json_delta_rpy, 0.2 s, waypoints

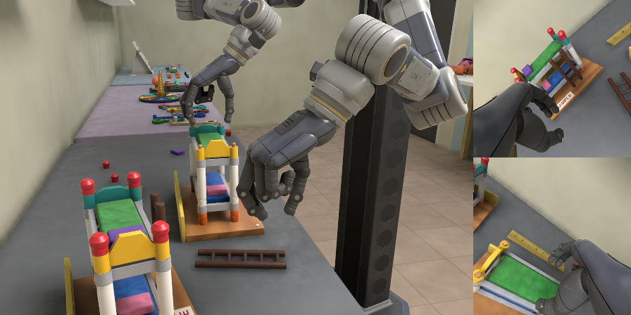R 455 71 223, 2 0 -100, 95 -30 2, 63, tips 15 7 125, 24 85 125, 6 86 126, -10 40 64, -21 39 57. L 524 462 184, 0 0 -100, -96 29 0, 25, tips 15 -27 124, 23 -67 126, 7 -67 125, -10 -40 66, -21 -39 59. Base. Camera 796 898 426, -42 -85 -32, -90 44 -1

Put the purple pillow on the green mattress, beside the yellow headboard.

{"right": {"position": {"x": -4.8, "y": -35.7, "z": 12.4}, "rotation": {"roll": -0.1, "pitch": 0.0, "yaw": -4.5}, "grip": 0.57, "thumb": {"thumb_x": 1.0, "thumb_y": 8.0, "thumb_z": 0.0}, "index": {"index_x": 0.0, "index_y": -4.0, "index_z": 0.0}, "middle": {"middle_x": 0.0, "middle_y": -4.0, "middle_z": -1.0}, "ring": {"ring_x": 0.0, "ring_y": 0.0, "ring_z": -1.0}, "little": {"little_x": 0.0, "little_y": 0.0, "little_z": 1.0}}, "left": {"position": {"x": 0.0, "y": -0.2, "z": 0.0}, "rotation": {"roll": 0.2, "pitch": -0.1, "yaw": -0.7}, "thumb": {"thumb_x": 0.1, "thumb_y": 0.5, "thumb_z": 0.0}, "index": {"index_x": 0.5, "index_y": -0.5, "index_z": 0.1}, "ring": {"ring_x": -0.1, "ring_y": 0.1, "ring_z": -0.3}, "little": {"little_x": 0.3, "little_y": 0.0, "little_z": 0.1}}, "base": {"forward": 0.1, "left": 0.3, "turn_left": 0.0}}
